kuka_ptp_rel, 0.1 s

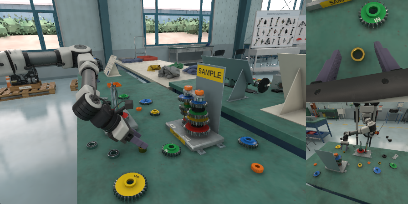R joints -9 93 110 120 143 81 -109, 659 -345 48, 68 -18 -71, -25 -97 1, 63. Torso joints 641. Base. Camera 382 -800 389, 56 75 -35, 79 -61 -3

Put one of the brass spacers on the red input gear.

PTP_REL {A1 0.03, A2 -0.28, A3 0.34, A4 -0.28, A5 0.40, A6 -0.21, A7 -0.04}
